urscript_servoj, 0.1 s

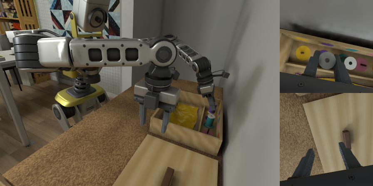R joints 110 27 -103 67 -72 93 -61, 546 -172 967, 0 0 -100, 98 17 0, 55. L joints 103 32 -113 73 83 -60 54, 641 230 883, 46 8 -88, 17 -99 0, 30. Torso joints 313. Base. Camera 714 -485 1241, -52 73 -44, 80 60 5
servoj([1.9121, 0.4655, -1.8010, 1.1722, -1.2607, 1.6234, -1.0657]) # right
rq_move(128) # right
servoj([1.8054, 0.5654, -1.9787, 1.2705, 1.4509, -1.0531, 0.9508]) # left
rq_move(185) # left
set_torso([0.313])
set_base([0.000, 0.000, 0.0000])

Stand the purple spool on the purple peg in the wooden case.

servoj([1.8013, 0.5679, -1.9789, 1.2695, 1.4489, -1.0498, 0.9489]) # left
rq_move(198) # left
set_base([0.000, 0.000, 0.0001])
